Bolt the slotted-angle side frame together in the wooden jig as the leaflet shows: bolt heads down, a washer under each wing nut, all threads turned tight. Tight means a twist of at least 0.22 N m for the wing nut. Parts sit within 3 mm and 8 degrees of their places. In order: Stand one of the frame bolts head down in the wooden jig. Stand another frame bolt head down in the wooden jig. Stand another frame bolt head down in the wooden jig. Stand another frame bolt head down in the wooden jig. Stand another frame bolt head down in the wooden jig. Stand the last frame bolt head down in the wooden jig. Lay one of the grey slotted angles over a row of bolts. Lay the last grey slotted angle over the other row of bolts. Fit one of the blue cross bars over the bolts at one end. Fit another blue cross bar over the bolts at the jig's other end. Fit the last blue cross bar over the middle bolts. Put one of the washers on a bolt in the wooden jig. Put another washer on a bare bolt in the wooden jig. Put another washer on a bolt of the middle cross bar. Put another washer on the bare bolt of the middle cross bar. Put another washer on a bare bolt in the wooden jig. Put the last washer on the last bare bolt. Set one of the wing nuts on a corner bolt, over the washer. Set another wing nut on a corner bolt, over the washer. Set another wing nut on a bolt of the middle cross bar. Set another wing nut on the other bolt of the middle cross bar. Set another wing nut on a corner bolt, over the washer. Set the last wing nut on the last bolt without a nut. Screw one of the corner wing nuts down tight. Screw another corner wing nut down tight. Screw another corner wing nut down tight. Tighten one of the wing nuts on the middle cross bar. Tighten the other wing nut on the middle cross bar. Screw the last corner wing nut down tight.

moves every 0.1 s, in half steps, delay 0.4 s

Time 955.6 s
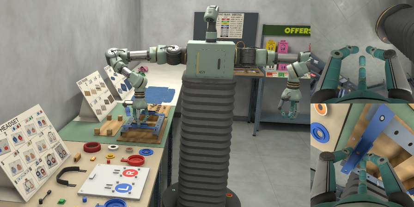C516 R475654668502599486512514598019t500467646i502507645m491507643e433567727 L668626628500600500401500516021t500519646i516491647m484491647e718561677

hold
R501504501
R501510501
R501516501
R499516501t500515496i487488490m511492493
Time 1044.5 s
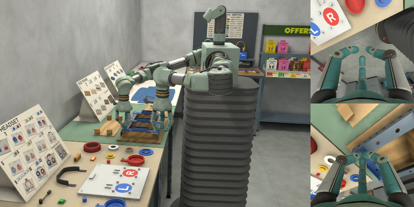C516 R452656669500600500597500525001t500493646i508505647m492505647e495588725 L503627584500600500507500600021t500519646i516491647m484491647e556561538

R508454518500496500500t500497500i503502500m497502500e494484521
R515450543500492500500t500492500i508505500m492505500
R521460571500488500500
R530478604500482500500i505503500
R538488624500476500500
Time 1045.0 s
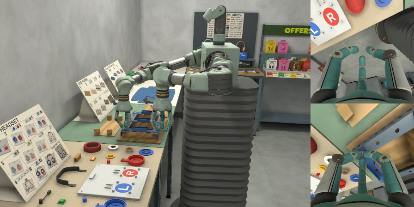C516 R452655669500600500597500526013t500485647i512507646m488507646e495588725 L503627584500600500507500600021t500519646i516491647m484491647e556561538

R543496643500472497500t500499500
R546496648500472497500
R546498654500472497500
R547498652500470500500e554496636
R546498654500470500500
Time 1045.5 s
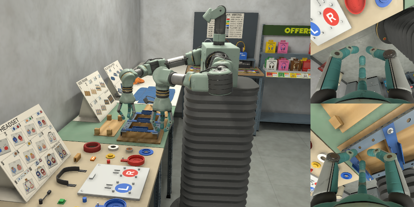C516 R457648685499600500593501536029t500478647i520511646m481512646e494585746 L503627584500600500507500600021t500519646i516491647m484491647e556561538

R546498651500472500500
R545498652501472499500
R545500652501472499500
R545504652501470499500
R545512652500472500500
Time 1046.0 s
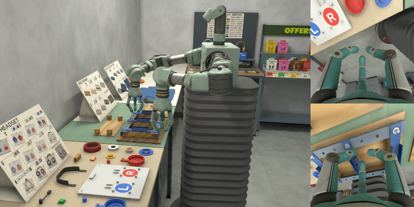C516 R466648719499600500583501556030t500477647i520511647m480512646e504583779 L503627584500600500507500600021t500519646i516491647m484491647e556561538

R546518651500472500500
R546524651499472499500
R544526650500472500500
R544530650500472500500
R544530650500472500500
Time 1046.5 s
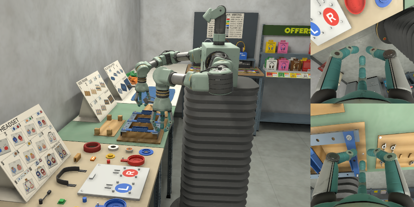C516 R476649753500600500568500573030t500477647i520511647m480512646e524578804 L503627584500600500507500600021t500519646i516491647m484491647e556561538

R544532647500472500500
R541534638500472500500
R539538626501474501500
R530534598501480501500
R521528568503486500500
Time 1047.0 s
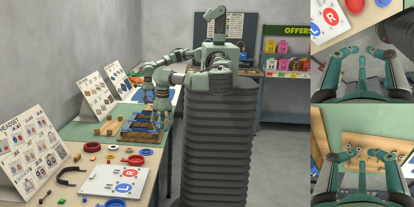C516 R485655787500600499551500586030t500477647i520511647m480512646e546576818 L503626584500600500507500600021t500519646i516491647m484491647e556561538

R510516536
hold
R503498503
hold
hold
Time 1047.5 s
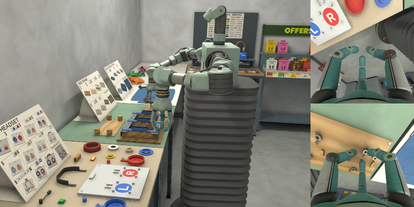C516 R493663813500600500534500594030t500477647i520511647m480512646e556575822 L503626584500600500507500600021t500519646i516491647m484491647e556561538

hold
hold
R501498499
R500498497
hold
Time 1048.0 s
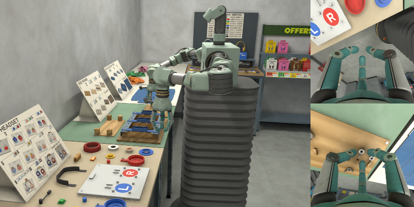C516 R493664815500600500533500594030t500477647i520511647m480512646e557575822 L503626584500600500507500600021t500519646i516491647m484491647e556561538

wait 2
R504510498499498501500
R504524498
R506532497500496500500
R504530498500496500500t500505500i497498500m503498500
R504520498i496498500m504497500
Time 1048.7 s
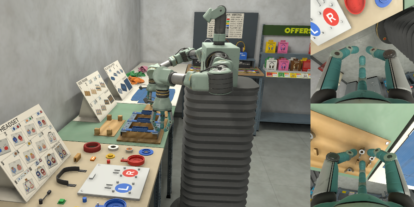C516 R493664814500600500533500594030t500477647i520511647m480512646e557576822 L503626584500600500507500600021t500519646i516491647m484491647e556561538

Rt500505500i496498500
Rt500505500i496497500m504497500
Rt500505500i496497500m504498500
Rt500505500i496497500m504498500
Rt500500499i495497500m502499500
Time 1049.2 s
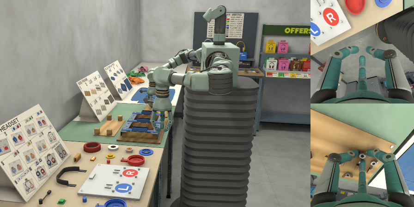C516 R494671814500600500531500595023t500481647i517510647m483510647e555578821 L503626584500600500507500600021t500519646i516491647m484491647e556561538

Rt500502499i499499499
Rt500505497i495497497m505497497
Rt500506498m504497498
hold
Ri497497499
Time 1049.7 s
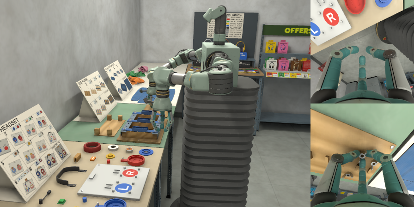C516 R493670814500600500531500595016t500484647i513508647m486508647e556578821 L503627584500600500507500600021t500519646i516491647m484491647e556561538

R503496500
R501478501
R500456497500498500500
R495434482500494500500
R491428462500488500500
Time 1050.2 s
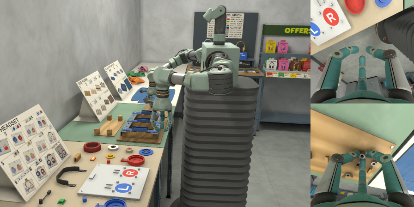C516 R494671814500600500531500595014t500485647i513508647m488508646e556578821 L503627584500600500507500600021t500519646i516491647m484491647e556561538

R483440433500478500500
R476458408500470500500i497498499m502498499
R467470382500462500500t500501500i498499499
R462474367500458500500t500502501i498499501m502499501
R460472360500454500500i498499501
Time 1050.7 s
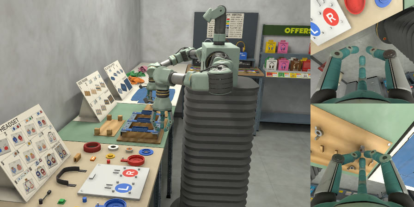C516 R492660810500600500527500596008t500489645i511506646m489506646e557575822 L503626584500600500507500600021t500519646i516491647m484491647e556561538

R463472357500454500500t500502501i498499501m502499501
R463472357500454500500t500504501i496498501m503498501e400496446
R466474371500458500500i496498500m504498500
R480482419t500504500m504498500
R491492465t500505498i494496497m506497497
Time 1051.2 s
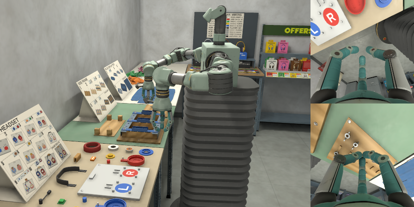C516 R484653783500600500496500600003t500491646i508504646m491505646e545575818 L503627584500600500507500600021t500519646i516491647m484491647e556561538

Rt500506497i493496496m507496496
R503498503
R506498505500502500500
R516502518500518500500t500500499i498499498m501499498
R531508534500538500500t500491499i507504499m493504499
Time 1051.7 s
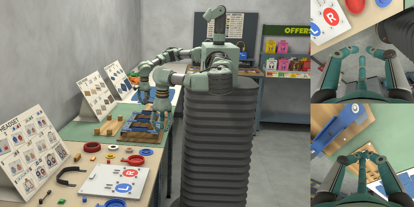C516 R479650762500600501474499597000t500493648i507504648m493504648e529574809 L503627584500600500507500600021t500519646i516491647m484491647e556561538

R553514560500566500500t500487499i513507499m487507499
R571520582500588500500t500486500m488507500
R586524598499606501500t500491500i509505500
R594526608499614501500
R597528611500618500500
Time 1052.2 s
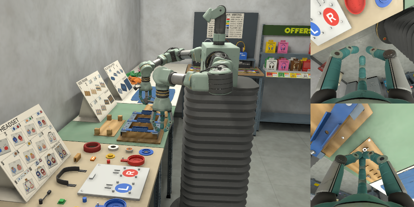C516 R482651766500600501488500599006t500489647i509505647m491505646e532574811 L503627584500600500507500600021t500519646i516491647m484491647e556561538

R594530608500618500500
R586532601500612500500
R579534592500600500500
R562530571501578499500
R545524549501556499500
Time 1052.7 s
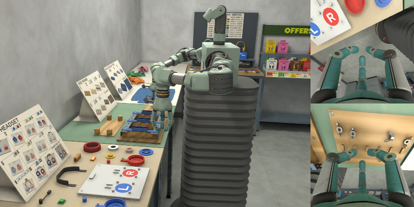C516 R501657789500600500566500575030t500477647i520512646m480512647e556575822 L503626584500600500507500600021t500519646i516491647m484491647e556561538

R525512526500530500500
R512504511
hold
hold
R501512499501498501500
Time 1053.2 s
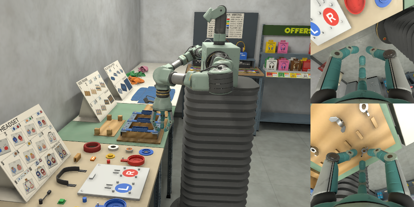C516 R515664806500600500598500521030t500477647i520512646m480512647e573572826 L503626584500600500507500600021t500519646i516491647m484491647e555561538

R500524497501496501500
R501534496500494500500
R500532497500492500500t500504500i497498500m504498500
R501520499t500505500i496498500m504497500
R501508499t500505500i496498500m504497500
Rt500505500i496498500m504497500
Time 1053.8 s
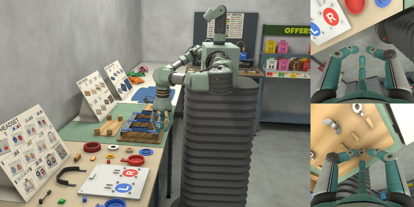C516 R516666806500600500598500519030t500477647i520512646m480512647e574572826 L503626584500600500507500600021t500519646i516491647m484491647e555561538

Rt500505500i496498500m504498500
Rt500505500i496498500m504498500
Rt500499500i496497500m502499500
Rt500499500i495497500m500499500
Ri495496499
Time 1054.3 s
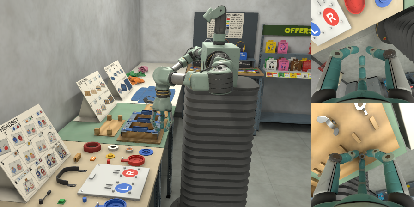C516 R516671806500600500597500522020t500483647i516509646m484509647e572574826 L503626584500600500507500600021t500519646i516491647m484491647e555561538

Ri495496499
Ri495496499
Rt500503499i498498499m503498499
Rt500505498i496497498m506497498
hold
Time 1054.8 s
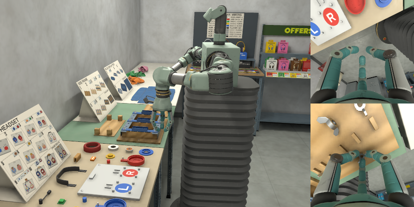C516 R516670806500600500597500522016t500483647i512508647m486508647e572574826 L503626584500600500507500600021t500519646i516491647m484491647e555561538

R501498499m505497498
R501480499
R501458496500498500500
R495434485500492500500
R486428465500482500500
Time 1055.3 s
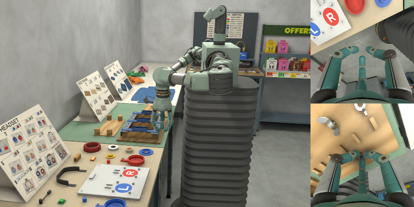C516 R516671806500600500597500522013t500484647i510506647m487508647e572574826 L503627584500600500507500600021t500519646i516491647m484491647e555561538

R473438437500466500500
R461456412500450500500
R450468389500438500500i496499497m504496497e417524484
R441472375500430500500e397526476
R439470368500426500500e381526464
